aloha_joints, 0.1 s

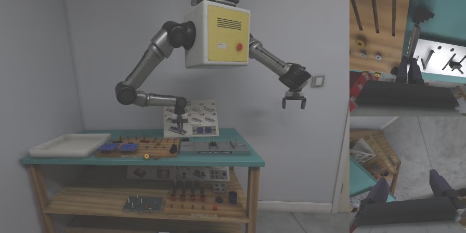R joints -54 0 72 113 51 -90 -11, -119 -560 1038, 1 0 -100, -76 -65 -1, 94. L joints 26 42 -97 125 22 -81 58, 168 145 937, 0 0 -100, -56 -83 0, 8. Torso joints 759. Base. Camera -714 638 1228, 87 -45 -20, -47 -88 -4
[0.462, 0.734, -1.698, 2.181, 0.379, -1.418, 1.011, 0.08, -0.942, -0.001, 1.259, 1.979, 0.884, -1.576, -0.198, 1.00, 0.759, 0.000, 0.000, 0.000]

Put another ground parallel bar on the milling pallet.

[0.370, 0.631, -1.747, 2.201, 0.264, -1.525, 1.110, 0.00, -0.941, -0.001, 1.259, 1.978, 0.884, -1.575, -0.199, 1.00, 0.760, 0.000, 0.000, 0.000]
